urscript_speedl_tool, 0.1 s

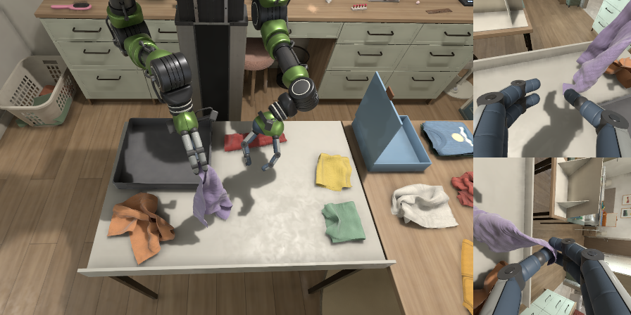R -75 583 358, 31 53 -79, 15 -85 -51, 0, tips 0 -4 146, 12 4 147, -12 4 147. L 82 665 423, -25 62 -74, -94 0 33, 33, tips 0 25 145, 12 -24 146, -12 -24 146. Base. Camera 868, 3 83 55, 100 -3 0

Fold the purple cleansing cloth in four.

speedl(in_tool([-0.004, 0.019, -0.016, 0.00, -0.03, -0.13]), a=5) # right
rq_move(255) # right
set_thumb([0.000, 0.000, 0.000]) # right
set_index([0.000, 0.000, 0.000]) # right
set_middle([0.000, 0.000, 0.000]) # right
speedl(in_tool([-0.080, 0.049, 0.045, -0.12, 0.03, 0.08]), a=5) # left
rq_move(188) # left
set_thumb([0.000, 0.000, 0.000]) # left
set_index([0.000, 0.000, 0.000]) # left
set_middle([0.000, 0.000, 0.000]) # left
set_base([0.000, 0.000, 0.00])
